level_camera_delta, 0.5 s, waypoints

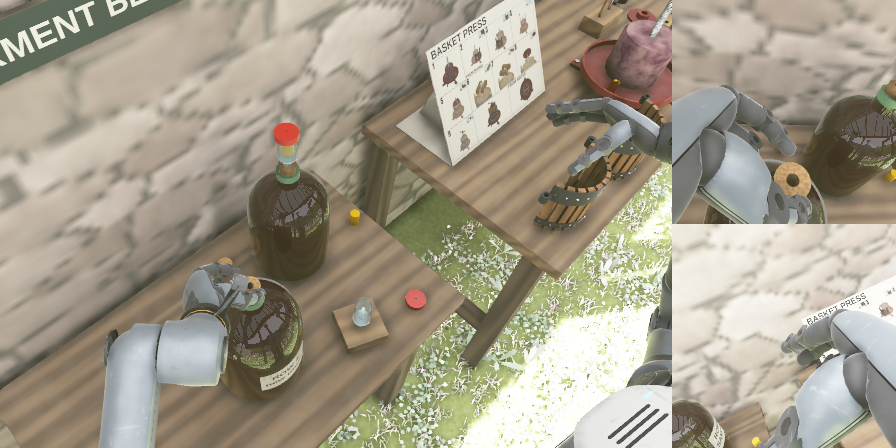R 410 658 641, -83 55 -3, -9 -8 99, 96, tips 17 -13 122, 29 106 124, 6 107 125, -18 107 121. L -105 776 418, 54 69 48, 77 -19 -61, 23, tips 17 -19 124, 26 -73 125, 6 -44 69, -13 -42 60. Camera 1104, 4 82 57, 100 -5 0

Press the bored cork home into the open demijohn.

R500500500 L499494500499499499499t500498500i500501500m500500506r500501506
